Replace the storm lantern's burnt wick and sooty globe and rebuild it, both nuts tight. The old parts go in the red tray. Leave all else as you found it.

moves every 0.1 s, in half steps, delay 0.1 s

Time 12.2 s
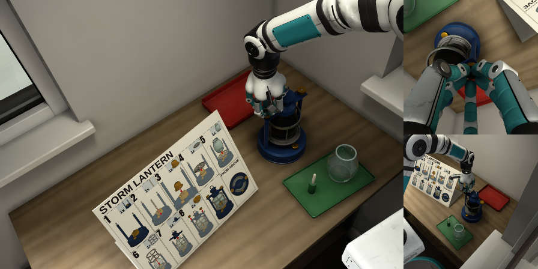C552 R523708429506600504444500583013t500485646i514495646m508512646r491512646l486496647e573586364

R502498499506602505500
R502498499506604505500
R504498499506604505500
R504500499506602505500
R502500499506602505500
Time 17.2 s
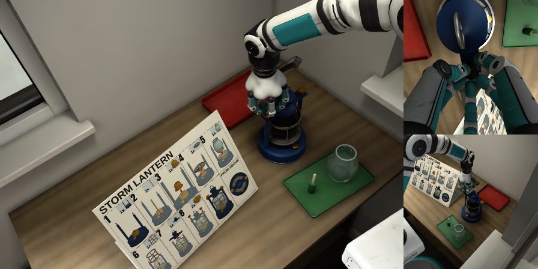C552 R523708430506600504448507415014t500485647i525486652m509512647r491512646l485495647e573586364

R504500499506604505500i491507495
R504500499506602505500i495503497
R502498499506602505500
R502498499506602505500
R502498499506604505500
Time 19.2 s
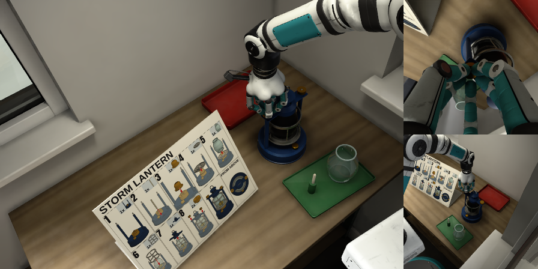C552 R523708429505600504597494524014t500485647i515495646m509512647r491512646l485495647e573586364

R502506499505576503500
R502510499502500499500
R504514499497430497500
R504514499494400495500
R504514501493394496500r500502502
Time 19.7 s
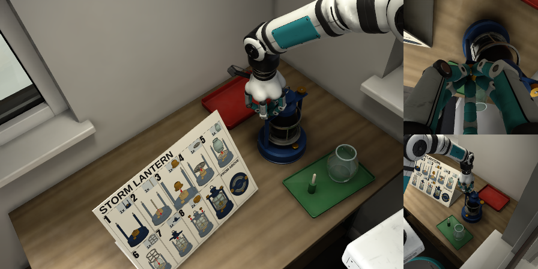C552 R523709429506600504598494517013t500485647i515495646m509513647r491510645l487494646e573587364

R504512501493394496500
R504512501494394495500t500499500r500503502l499502500
R504512501494394495500r500504502l498503500
R504512499494394495500r500504503
R504512499494394495500i500501501r500505503l499503500
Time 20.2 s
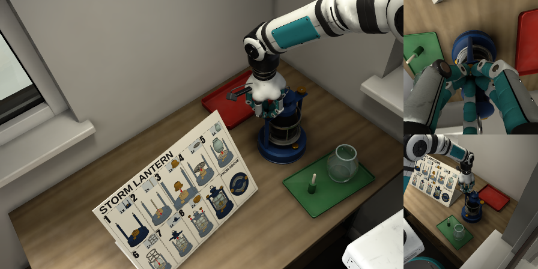C552 R523710429506600504541494591013t500485646i514495646m508512647r491510645l486495646e573587364

R504512499493394496500r500506503
R504512499493394496500l500501500
R504514501493394496500r501507503l501500500
R504514501492394494500i501501501r501508503l501499500
R504514501494394493500
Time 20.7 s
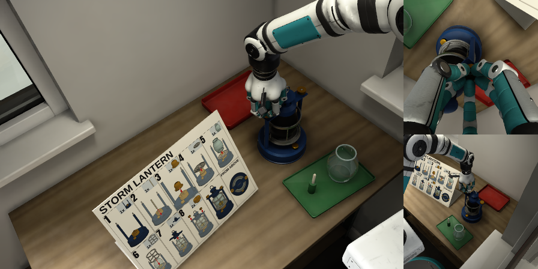C552 R523709429505600504447499585012t500485646i514495646m508512646r491509646l485496647e573587364

R504514499494394495500m501500500r500509504
R506514498493394496500r500510504
R506514498492394494500
R504514499494394493500m501500500r499511504
R504514499494394493500
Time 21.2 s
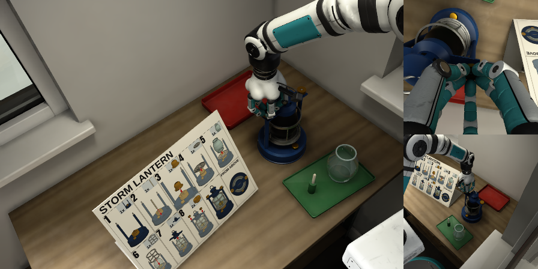C552 R523709430505600504400505504012t500485646i515496647m509512646r492509645l485495647e573587364

R504514499494394493500r498512505
R504514499494394495500r498512505
R506514498494394495500i498499499r497513505
R506514498494394493500r497513506
R505514496494394493500m499499500r496513506
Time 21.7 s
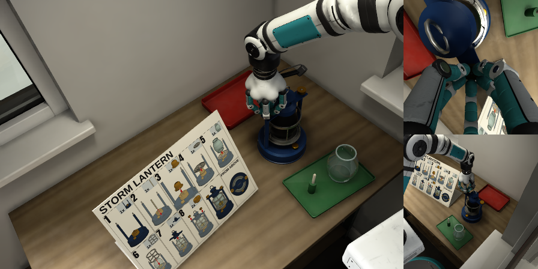C552 R523709430505600504441506420013t500485646i515496647m510513647r493511645l485495647e573587364

R505514496494394493500r496513506
R506514498494394495500i497500499m498498500r495514507
R506514498494394495500
R508514498494422495500r494514507
R506516498497464497500m498497499r494514507
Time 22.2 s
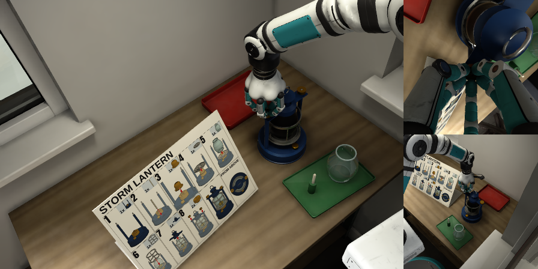C552 R522709429505600504531503405014t500485646i515495647m510513648r493511645l485495647e573587364

Ri497500498r494515507
Rr493515507
Rm498497498
R506508498502524499500i497501498m498496498r492516507
R508494498504566501500i498501499
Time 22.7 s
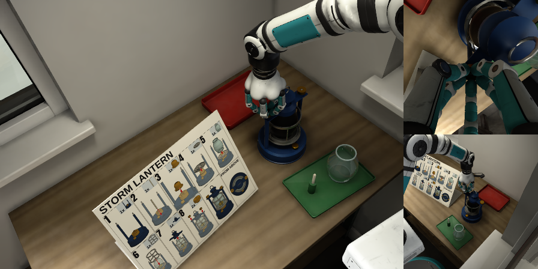C552 R522709430505600504539502408013t500485646i514495646m509513648r493511645l485495647e573587364

R507488496505594503500i501501501r492516507
R505490496506602505500i502500501m499499499r497503502
R504494499507604504500m501501500r504490496
R502498499507604504500m501502501r505487495
R502502499506602505500
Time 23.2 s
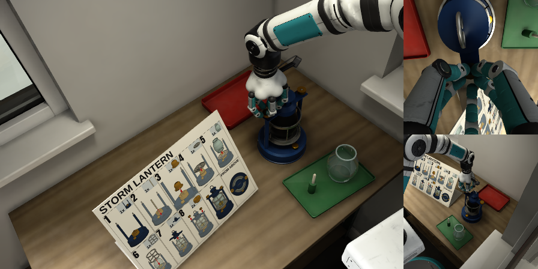C552 R523708429506600504451507413018t500485647i514495646m508510646r488519650l485495647e574586363

R502502499506602505500
R504500499506604505500r501498499
R504498499506604505500
R504498499506602505500
R502498499506602505500
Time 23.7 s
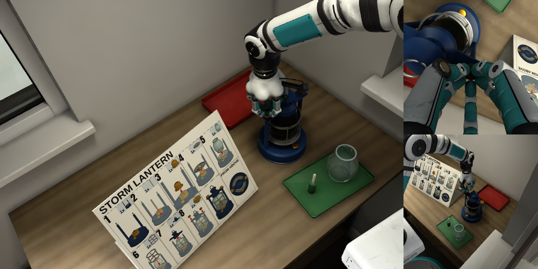C552 R523708429506600504402506483014t500485647i514495646m508512647r491513647l485495647e574586363

R502498499506604505500
R502498499506604505500
R502498499506602505500
R504498499506602505500
R504498499506604505500
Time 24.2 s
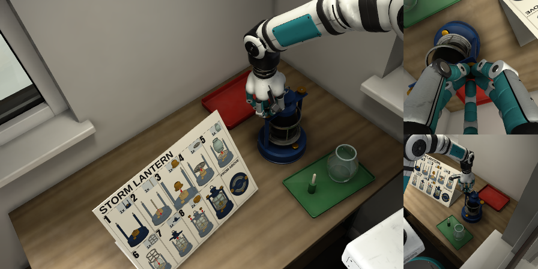C552 R523708429506600504437500578014t500485647i514495646m508512647r491512647l485495647e573586363

R504498499506604505500
R502500499506604505500
R502500499506602505500
R504498499506602505500
R504498499506604505500
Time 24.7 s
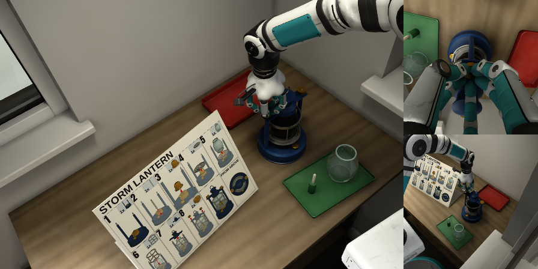C552 R523708429506600504529495595014t500485647i514495646m508512647r491512647l485495647e573586364

R504498499507604504500
R502498499507602504500
R502498499506602505500
R502498499506604505500
R504502499506604505500
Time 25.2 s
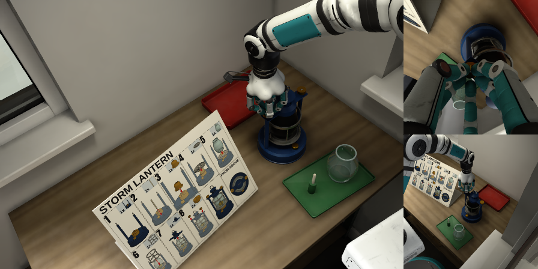C552 R523708429506600504596493529014t500485647i514495646m508512647r491512647l485495647e573586364

R504504499506588505500
R504510499502516501500
R502514499498440499500
R504514499494404495500
R504514499494396493500i501498501l500501500
